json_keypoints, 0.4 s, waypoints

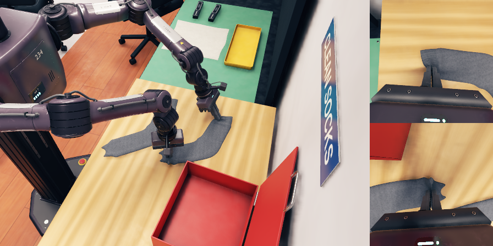R 525 49 14, 1 0 -100, -91 -41 -1, 4. L 661 285 17, 48 -7 -87, -15 -99 0, 2. Base. Camera 755 -529 961, -18 61 -77, 96 28 0
{"right": {"points": [523.9, 49.4, 134.1, 535.4, 54.2, 14.1, 513.9, 44.5, 14.0]}, "left": {"points": [603.4, 293.5, 122.1, 659.2, 274.0, 17.1, 662.6, 296.0, 17.1]}, "base": [0.0, 0.0, 0.000]}

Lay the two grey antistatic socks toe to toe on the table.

{"right": {"points": [515.1, 47.5, 147.7, 524.3, 52.2, 27.7, 506.0, 43.9, 27.6]}, "left": {"points": [591.5, 294.3, 136.8, 646.3, 275.8, 31.1, 649.4, 295.5, 31.2]}, "base": [-0.1, -0.1, 0.000]}
